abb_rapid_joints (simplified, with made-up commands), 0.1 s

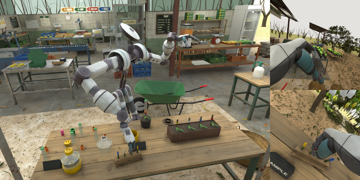R joints 32 93 -55 99 40 -36 81, 507 -734 110, 0 1 -100, 78 -62 -1, 0, tips 21 48 153, 34 67 155, 9 68 155. L joints 46 61 13 135 35 -89 84, 591 450 713, 81 -20 -55, -49 -75 -44, 119, tips 21 13 152, 30 -130 154, 6 -130 154. Torso joints 539. Base. Camera 1054 -1535 1041, -48 77 -42, 85 52 -2
T_ROB_R: MoveAbsJ [31.8,93.4,-54.8,98.9,40.2,-35.7,81.2], v10, fine, tool0;
T_ROB_R: g_MoveTo 0.0;
T_ROB_R: Set_thumb [21.3,47.8,153.3];
T_ROB_R: Set_index [33.8,67.2,154.5];
T_ROB_R: Set_middle [8.7,68.4,154.6];
T_ROB_L: MoveAbsJ [46.2,61.1,12.7,134.7,35.3,-89.4,83.9], v10, fine, tool0;
T_ROB_L: g_MoveTo 119.0;
T_ROB_L: Set_thumb [21.3,13.5,151.9];
T_ROB_L: Set_index [29.9,-129.6,153.6];
T_ROB_L: Set_middle [5.8,-130.1,154.5];
Set_torso [538.7];
Set_base [0.0,0.0,0.0];

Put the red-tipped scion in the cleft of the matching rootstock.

T_ROB_R: MoveAbsJ [31.8,93.5,-54.7,98.9,40.2,-35.8,81.2], v10, fine, tool0;
T_ROB_R: Set_thumb [21.3,52.5,152.4];
T_ROB_R: Set_index [33.0,64.0,154.5];
T_ROB_R: Set_middle [8.7,65.3,153.7];
Set_base [-0.1,-0.1,0.0];
